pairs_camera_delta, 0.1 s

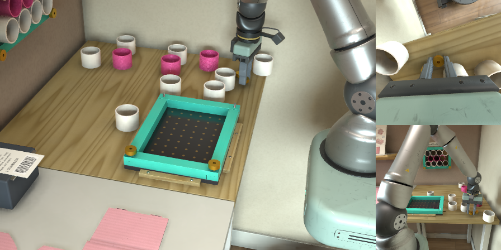R 163 -136 1525, -3 84 55, -42 49 -77, 25. Camera 747, 3 -83 -55

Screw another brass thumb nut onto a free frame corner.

position x=+1 y=-22 z=-16 rotation rx=+0.0 ry=-0.4 rz=-0.3 grip=-25
